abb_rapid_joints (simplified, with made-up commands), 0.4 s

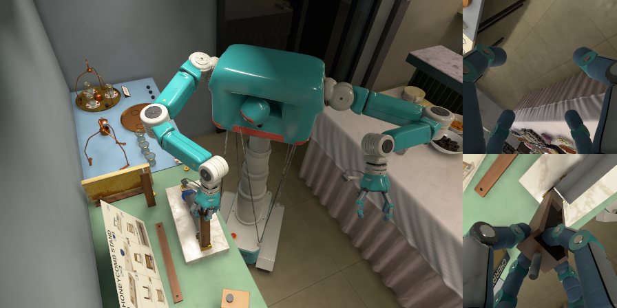R joints 78 28 -70 80 72 -92 -62, 518 -97 274, 12 -12 -99, -60 78 -17, 30, tips 0 -20 122, 12 0 122, 0 23 122, -13 0 122. L joints 25 89 -17 133 -119 83 -91, 418 431 382, 53 22 -82, -64 -54 -55, 82, tips 0 48 123, 48 0 123, 0 -47 123, -48 0 123. Torso joints 496. Base. Camera 1057 110 1160, -68 -16 -71, -27 96 4
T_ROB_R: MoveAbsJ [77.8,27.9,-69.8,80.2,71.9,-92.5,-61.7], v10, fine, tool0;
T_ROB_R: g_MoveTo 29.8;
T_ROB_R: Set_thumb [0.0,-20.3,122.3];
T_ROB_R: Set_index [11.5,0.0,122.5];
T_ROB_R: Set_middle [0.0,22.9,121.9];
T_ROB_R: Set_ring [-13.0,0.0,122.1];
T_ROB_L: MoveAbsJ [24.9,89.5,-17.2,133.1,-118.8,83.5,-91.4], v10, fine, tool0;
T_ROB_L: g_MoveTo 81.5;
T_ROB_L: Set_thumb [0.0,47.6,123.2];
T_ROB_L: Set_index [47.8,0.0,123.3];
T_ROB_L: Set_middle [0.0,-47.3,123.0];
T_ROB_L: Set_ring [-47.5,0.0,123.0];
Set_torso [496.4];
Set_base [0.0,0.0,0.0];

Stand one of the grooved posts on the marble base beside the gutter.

T_ROB_R: MoveAbsJ [77.4,27.7,-70.0,80.0,71.6,-92.1,-61.7], v10, fine, tool0;
T_ROB_R: g_MoveTo 14.9;
T_ROB_R: Set_thumb [0.0,9.5,102.4];
T_ROB_R: Set_index [-26.5,1.0,85.5];
T_ROB_R: Set_middle [0.0,-17.1,90.9];
T_ROB_R: Set_ring [25.0,1.0,86.1];
T_ROB_L: MoveAbsJ [24.9,89.5,-17.2,133.1,-118.7,83.5,-91.4], v10, fine, tool0;
T_ROB_L: g_MoveTo 81.7;
T_ROB_L: Set_thumb [0.0,47.8,123.2];
T_ROB_L: Set_index [48.5,0.0,123.2];
T_ROB_L: Set_middle [0.0,-48.0,123.0];
T_ROB_L: Set_ring [-47.8,0.0,123.0];
